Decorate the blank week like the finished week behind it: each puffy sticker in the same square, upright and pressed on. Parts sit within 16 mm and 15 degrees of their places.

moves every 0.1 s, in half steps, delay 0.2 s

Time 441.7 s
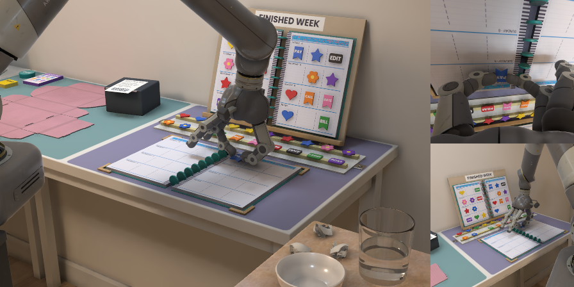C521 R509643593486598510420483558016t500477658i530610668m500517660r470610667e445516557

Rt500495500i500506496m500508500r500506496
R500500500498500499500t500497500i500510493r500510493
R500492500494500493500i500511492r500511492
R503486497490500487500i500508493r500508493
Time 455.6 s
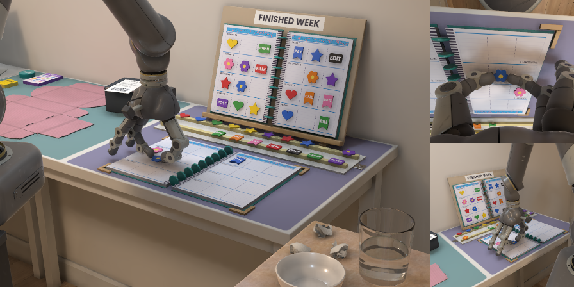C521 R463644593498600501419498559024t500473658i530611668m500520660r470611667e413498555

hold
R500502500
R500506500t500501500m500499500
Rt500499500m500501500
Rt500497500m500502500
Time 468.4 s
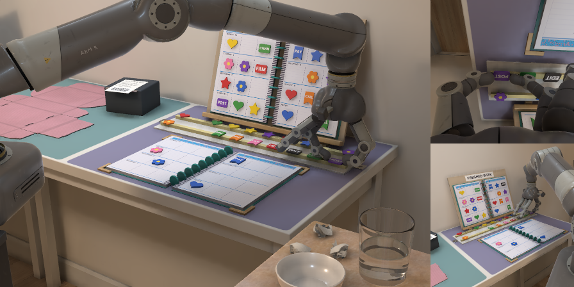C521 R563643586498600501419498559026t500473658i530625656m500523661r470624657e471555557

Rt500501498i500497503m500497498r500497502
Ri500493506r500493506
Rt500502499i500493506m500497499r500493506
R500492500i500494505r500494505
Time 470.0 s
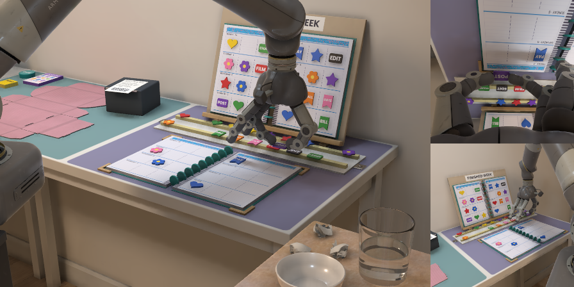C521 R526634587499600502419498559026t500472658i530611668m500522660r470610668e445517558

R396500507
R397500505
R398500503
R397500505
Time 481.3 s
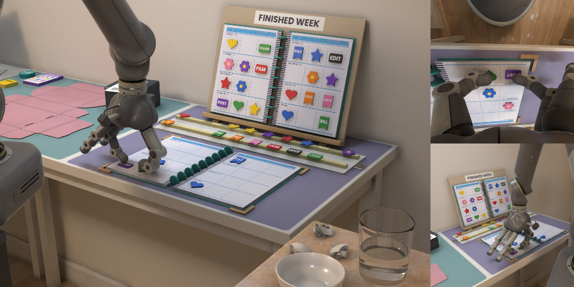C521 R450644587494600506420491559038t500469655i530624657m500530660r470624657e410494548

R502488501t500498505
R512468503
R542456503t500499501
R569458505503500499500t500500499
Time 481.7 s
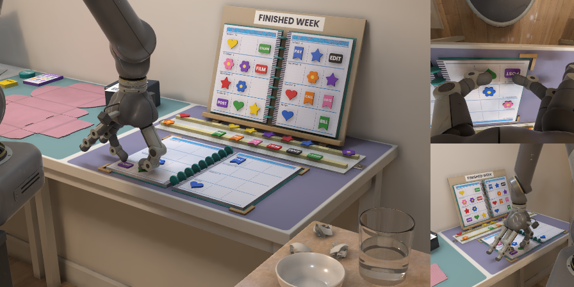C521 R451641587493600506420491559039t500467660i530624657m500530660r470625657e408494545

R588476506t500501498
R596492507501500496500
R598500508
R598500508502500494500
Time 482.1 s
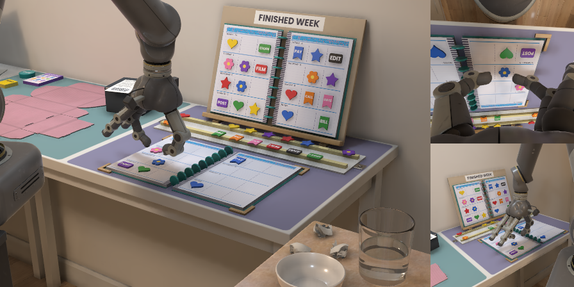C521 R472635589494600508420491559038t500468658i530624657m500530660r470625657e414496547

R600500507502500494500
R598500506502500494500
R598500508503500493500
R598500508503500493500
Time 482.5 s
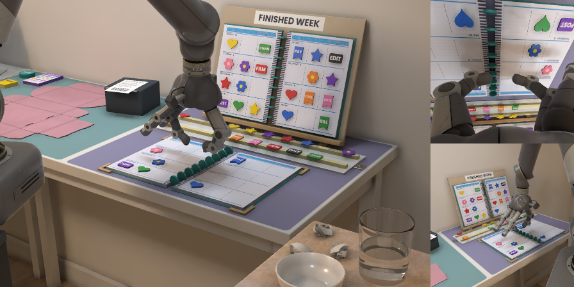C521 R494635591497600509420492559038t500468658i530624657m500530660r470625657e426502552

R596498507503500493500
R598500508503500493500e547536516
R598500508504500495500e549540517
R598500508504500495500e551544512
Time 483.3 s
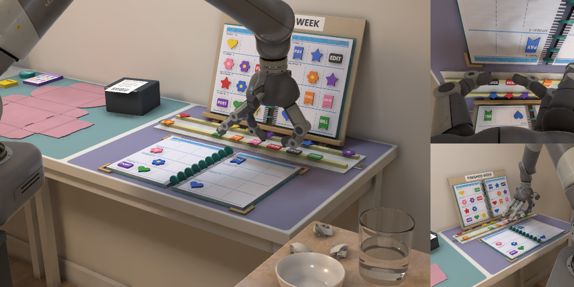C521 R535635595504599513419496558038t500468658i530624657m500530660r470625657e449521558

R598500508502500494500
R595500509502500494500
R587502508504502495500
R577506506
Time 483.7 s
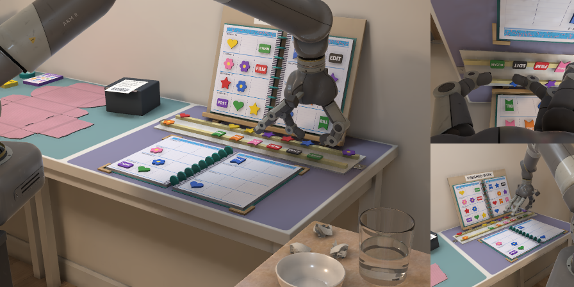C521 R559635597507599514419497558038t500468658i530624657m500530660r470625657e462537559

R565514504501500496500
R548524504
R529524503501500496500
R512516503
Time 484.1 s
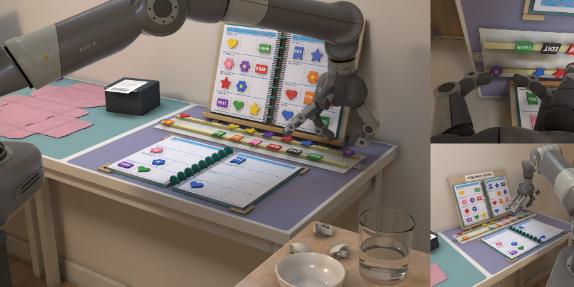C521 R571638598508599515419498559038t500468658i530624657m500530660r470625657e472557558

R502506501
R500502500
hold
hold
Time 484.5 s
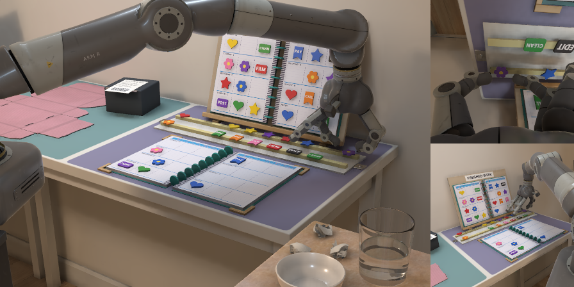C521 R572640598509598515419498559038t500468658i530624657m500530660r470625657e473559557

hold
R500510500t500505500m500495500
R500520500
R500516500m500495500
Rt500503500m500495500
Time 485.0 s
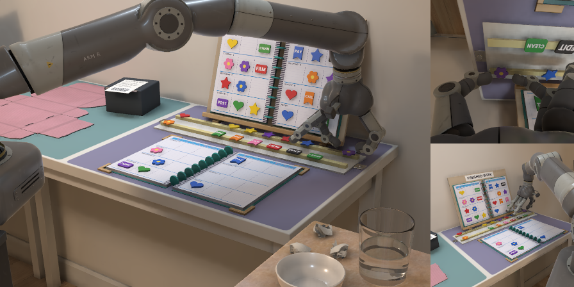C521 R572642598509598515419498559033t500471658i530624657m500527660r470625657e473560558

Rt500503500m500495500
Rm500495500
Rt500498500m500495500
Rm500495500
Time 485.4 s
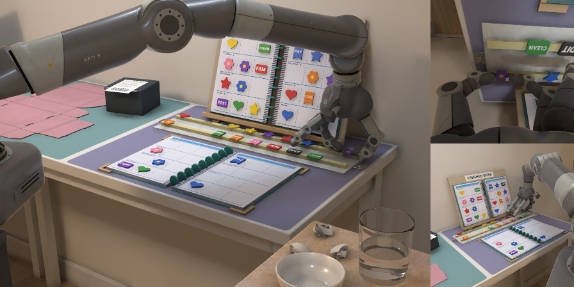C521 R572643598509598515419498559024t500474658i530624657m500522660r470625657e473560558

Rt500501499i500499501m500498499r500498501
Ri500494505m500498498r500495505
R500492500t500504499i500493506m500497498r500493506
R500482500i500492506r500493506
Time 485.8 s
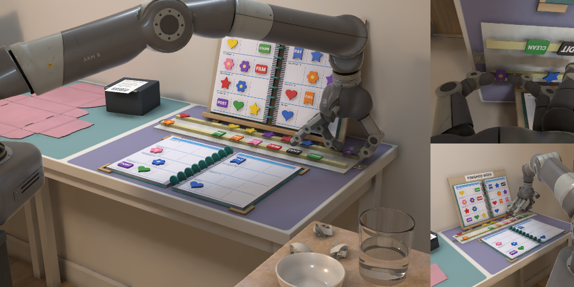C521 R572643598509598515419498559024t500473658i530623658m500520660r470623658e473560558

R493470502i500493505r500493505
R485464500i500494504r500495504
R464466503i500495503r500495503
R445474504r500496503
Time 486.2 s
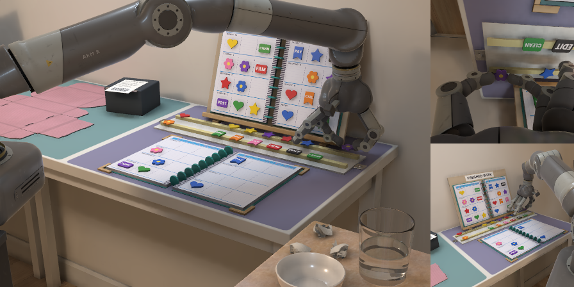C521 R571637598509598515419498559023t500473658i530614665m500520660r470615665e471555558

R429482506
R417492504e444412510
R410498505e441420509
R405500506499500502500e443428503
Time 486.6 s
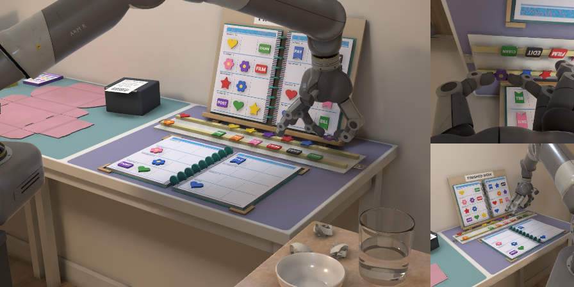C521 R556633599510598516419499559023t500473658i530611667m500520660r470611667e460534559

R402500504500500504500e442434499
R401502506
R403502507
R401500506
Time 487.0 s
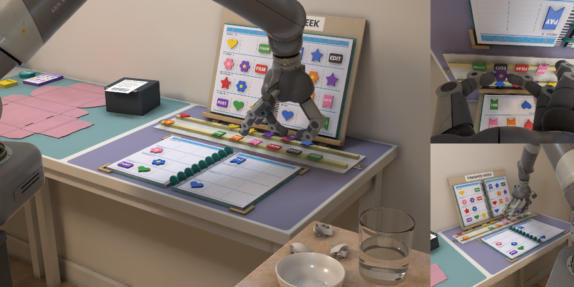C521 R534634601509598516419498559023t500473658i530611667m500520660r470611668e447519559

R401500506
R403500507501500503500
R403500507
R403500507
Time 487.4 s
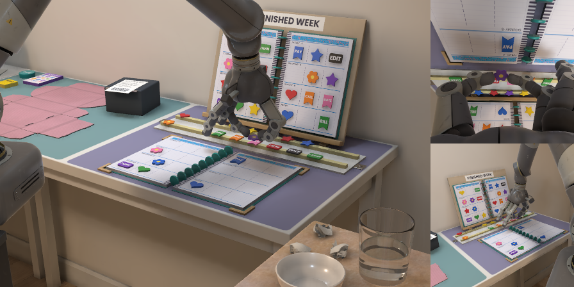C521 R513634602509598517419497559023t500473658i530611667m500520660r470611668e434508556

R403500507499500504500
R403500507
R403502507501500503500
R403506507
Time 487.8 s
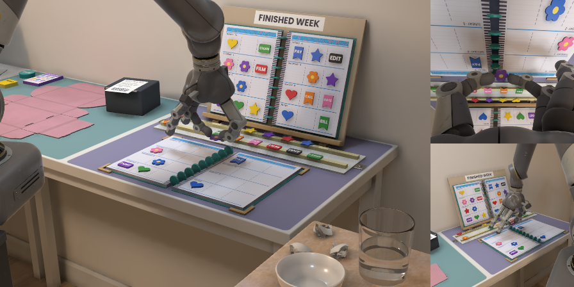C521 R488634603507598517419496559023t500473658i530611667m500520660r470611668e422501553

R414518505
R438534504
R464542503
R485536500
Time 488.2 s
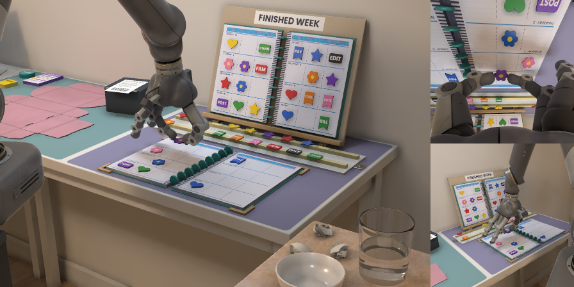C521 R472638604507598517419496559023t500473658i530611667m500520660r470611668e415497551

R496522500
R500508500
R500502500
hold
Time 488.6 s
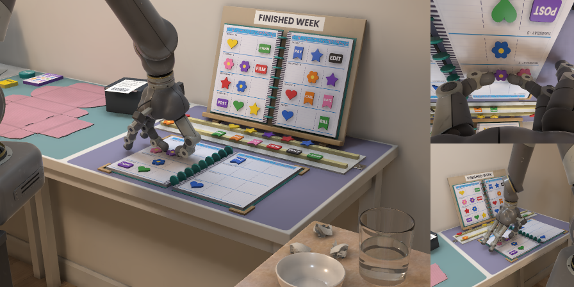C521 R470643604507598517419495559023t500473658i530611667m500520660r470611668e417499554

hold
R500502500t500502499m500498499
R500506500t500501500m500499500
Rt500499500m500501500
Rt500497500m500503500
Rt500495500m500504500
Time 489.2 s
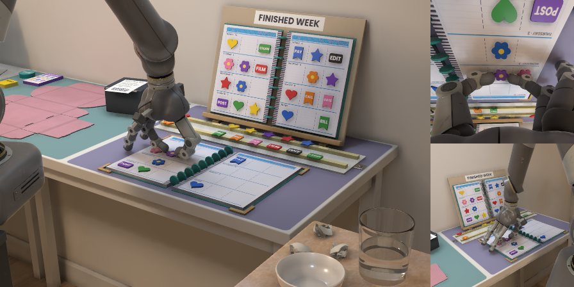C521 R470644604507598517419495559024t500473658i530611667m500521661r470611668e417499554

R500498500499500502500t500493500i500503498m500508500r500502498e497502507
R499490502494498509500t500493500i500508495m500507500r500508494
R494482509490498515500t500497500i500509494r500510492
R480488518486500518500t500500499i500509493r500510492
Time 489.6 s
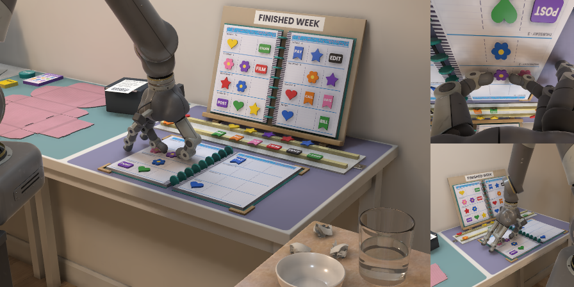C521 R470643604504599515419494558036t500468658i530613665m500527661r470613666e417499555

R468500526485500518500t500501500i500507495r500507494
R477516519491500512500
R493524506r500503498
R501516498t500501500i500501499
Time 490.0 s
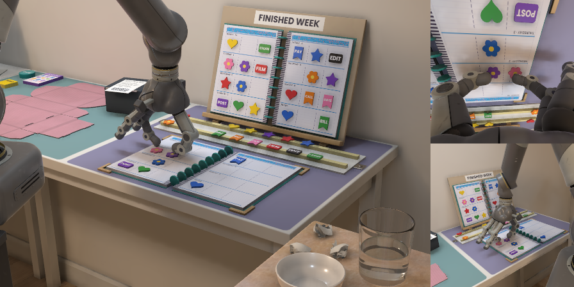C521 R465642608493600506420490559039t500467657i530622659m500529661r470622659e418502561

Rt500499502
hold
Rt500498503
R497508501t500498504
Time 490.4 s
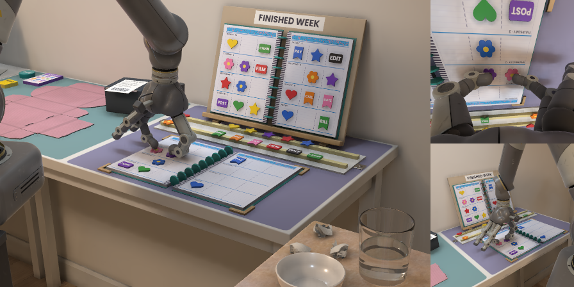C521 R465644608493600506420491559037t500469656i530624657m500529661r470625657e418502561

R500488504
R509466510t500497504
R530456527503500497500t500499501
R552458544505498493500t500500499
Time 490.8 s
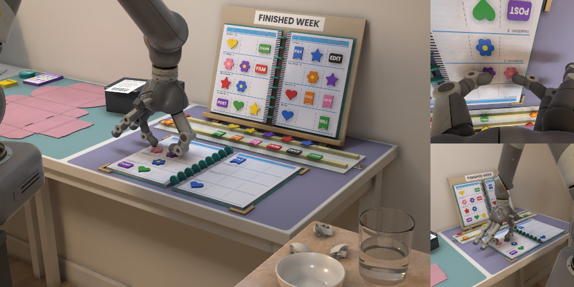C521 R466641609492600506420490559039t500467659i530624657m500529661r470625657e418502560

R565476558503498493500t500501499
R573492565504498491500t500501499
R573500567506498491500
R571500564506500490500
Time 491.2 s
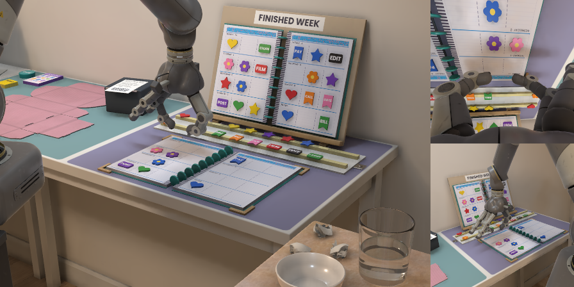C521 R479635621498600509419493558038t500468658i530624657m500529661r470625657e421505565

R573500565507500488500
R573502565506498490500
R572504563506498491500
R565510558506500491500e527546536
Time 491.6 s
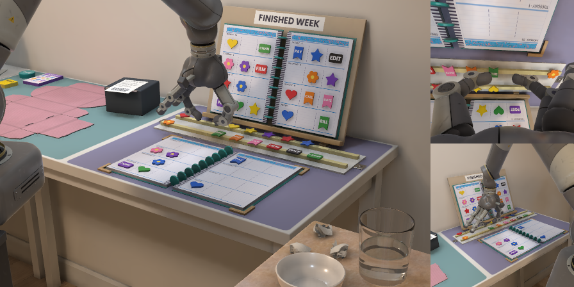C521 R495635636504599513418496557038t500468658i530624657m500529661r470625657e429514573

R549520545505500493500
R530528529
R515522512
R505512504
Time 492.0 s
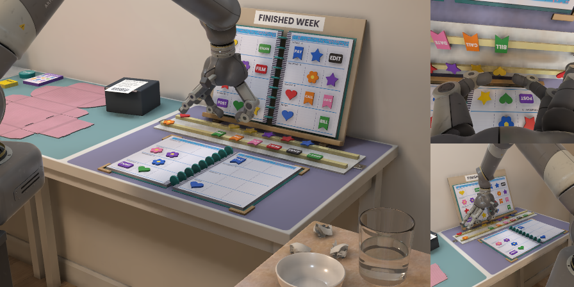C521 R506639646508599515418498557038t500468658i530624657m500529661r470625657e435524580

hold
R498502499501500498500
hold
hold
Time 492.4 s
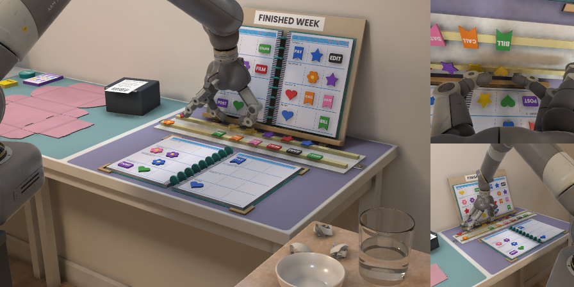C521 R507640647508598515418498557038t500468658i530624657m500529661r470625657e435525580

R500510500t500505500m500495500
R501518498
R501514498t500505500m500494500
R500504500t500504500m500494500
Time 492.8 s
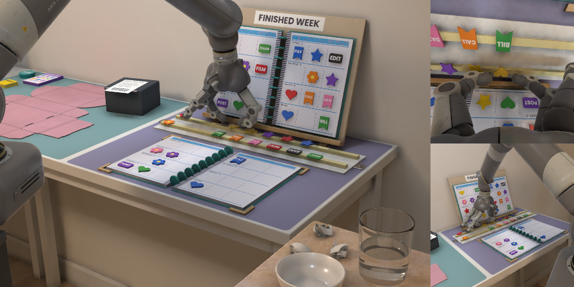C521 R507643647509598515418498557031t500471658i530624657m500526661r470625657e436526581

Rt500503500m500494500
Rm500494500
Rt500498500m500494500
Rt500500499m500497498
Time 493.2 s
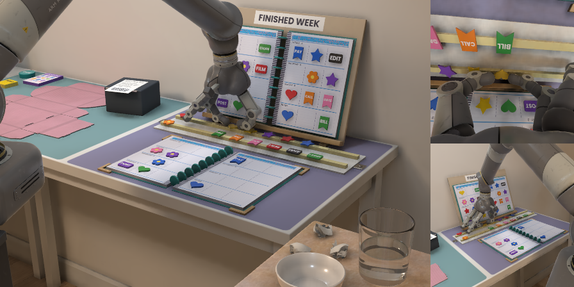C521 R507643646509598515418499557024t500474658i530624657m500521661r470625657e436526581

Ri500495505m500497498r500497503
Rt500504499i500493506m500496498r500495504
R502494501i500493506r500494505
R500484500t500503499i500496503r500495504
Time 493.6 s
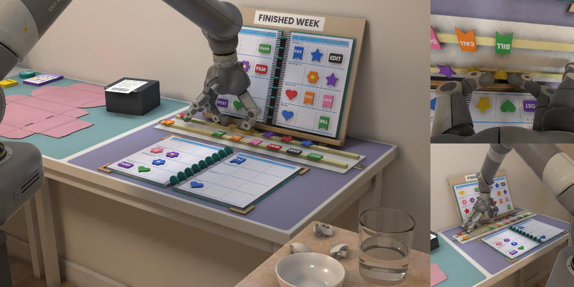C521 R507643647509598515418498557024t500473658i530619662m500520661r470621660e436526581

R495472496i500501499r500493505
R487464490
R465464480i500503498r500495504
R442472467r500496503
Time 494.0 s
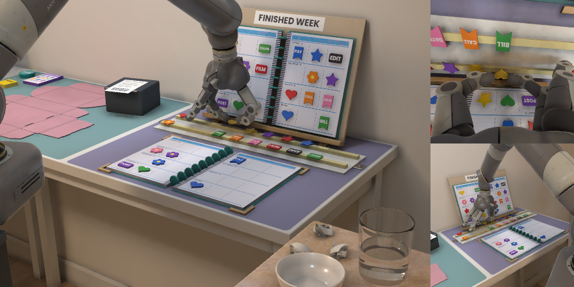C521 R505636645509598516418498557023t500473658i530614666m500520661r470614665e434522579

R427484456501500503500
R420494452
R418500451501500503500
R418502453
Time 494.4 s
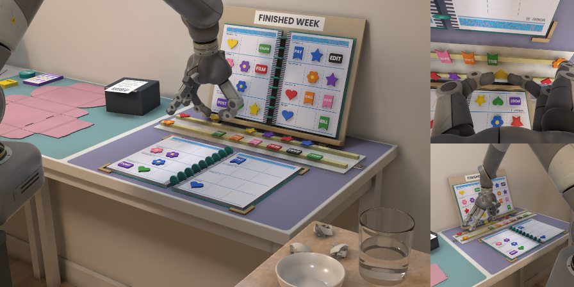C521 R491634637508598516418497557023t500473658i530616664m500520661r470611667e424510571

R420506452499500504500
R425514456500500504500
R444530467
R466542478
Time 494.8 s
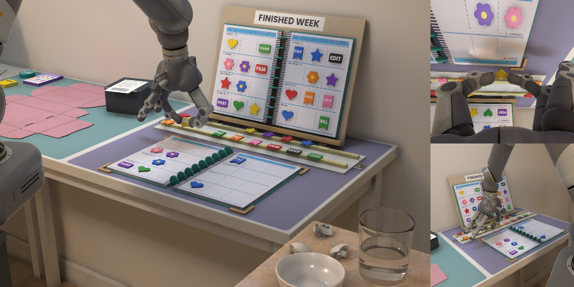C521 R473635626507598518418496557023t500473658i530616664m500520661r470611668e416502562

R483538489
R495524496
R498510499
R500504500
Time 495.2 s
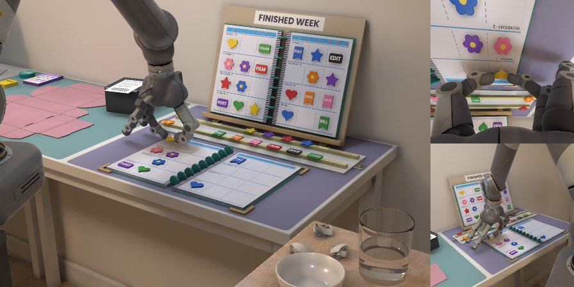C521 R469643623506598517418495557023t500473658i530616664m500520661r470611668e417503563

hold
R500500500
Rt500502499m500496498e495502507
R500504500t500501500m500499500
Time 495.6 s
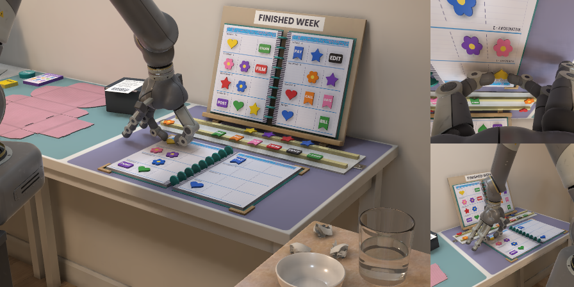C521 R469643623506598517418495557023t500473658i530616664m500520661r470611668e417503563

R500506500t500499500m500501500
Rt500497500m500502500
R500500500t500496500m500504500
Rt500492500i500503498m500510500r500505496
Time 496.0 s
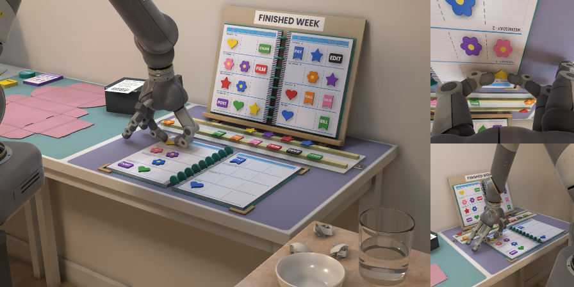C521 R469644623506598517418495557026t500472658i530616664m500521661r470611668e417503564

R500498500499500502500i500505495m500508499r500509493
R499490502494500509500t500496500i500506495r500511492
R493482506488498515500t500500499r500509493
R477488515485498518500t500502500i500508493
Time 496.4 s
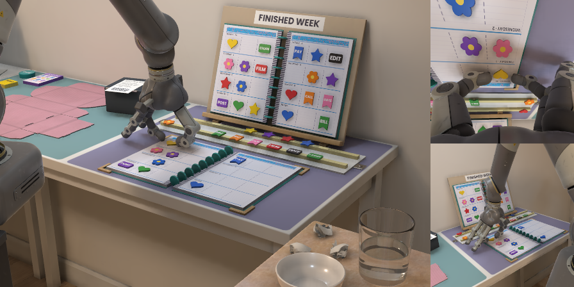C521 R468643623503599516418494557039t500466658i530618663m500529660r470619662e417504564

R464500520486500518500i500504496r500502498
R473516515491500512500i500502498r500502498
R491524505i500501499
R500518500i500504496r500501499
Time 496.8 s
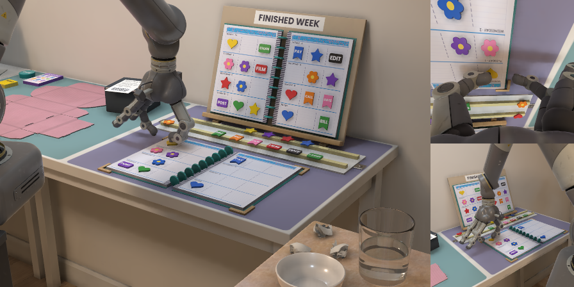C521 R462643626492599506418490557038t500468658i530622659m500530660r470624658e418507569

R497512501i500504496
hold
Rt500498503
R497506501501502503500t500502503i500503497m500497500
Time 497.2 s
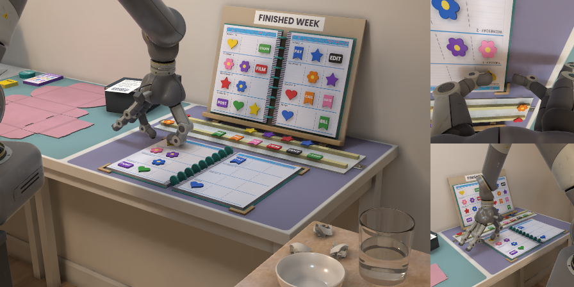C521 R463644626493600505418491557037t500469656i530622659m500530660r470625657e418507570

R497488503501508503500t500502501i500502498m500493498r500498502
R498470506501514503500t500508498i500499501m500484493r500493506
R502466507502528501500t500515494i500495504m500476488r500493506
R503472508500542500500t500512495i500492506m500483492r500492506
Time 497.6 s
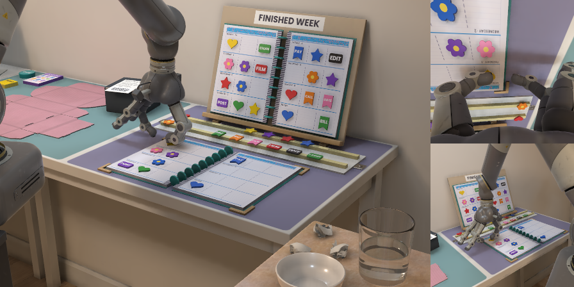C521 R462641627492600506422490561028t500471657i530621661m500523658r470623659e417506569

R504478512500548500500t500496503i500505495m500511506r500505496
R504480512500550500500
R503480510498554499500
R502480511498558499500
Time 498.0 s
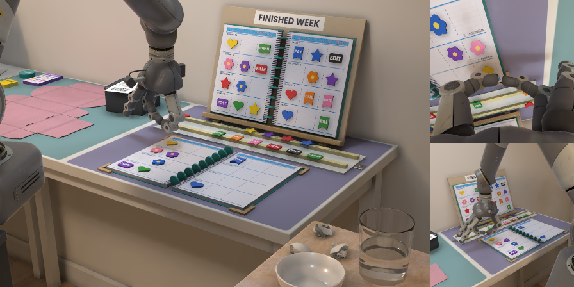C521 R463635629495600508448490585019t500476657i530621660m500519658r470622659e412504569

R500482515500560500500t500498500
R502486516500562500500
R505490519498566499500e471506525
R506494524498568499500e471512531
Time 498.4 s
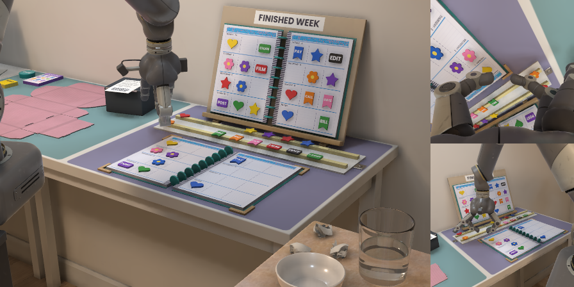C521 R464631632499600509492491599031t500472658i530624657m500526660r470625657e407504570

R505496526498568499500
R508496524500570500500
R506496524500572500500
R506496524500574500500
